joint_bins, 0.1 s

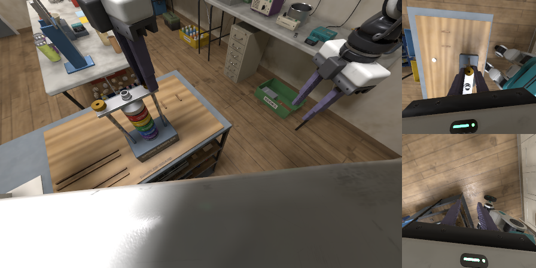R joints 118 74 -109 117 -80 94 -53, 378 -350 161, 0 0 -100, -100 -8 0, 50. L joints 107 28 -82 98 -72 104 -154, 423 96 261, 0 0 -100, -73 -68 0, 27. Torso joints 372. Base. Head -6 60. Camera 136 -7 484, 49 -5 -87, -10 -99 0

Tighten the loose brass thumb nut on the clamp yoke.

128 128 128 128 128 128 128 100 128 128 128 128 128 128 131 34 128 128 128 128 128 128
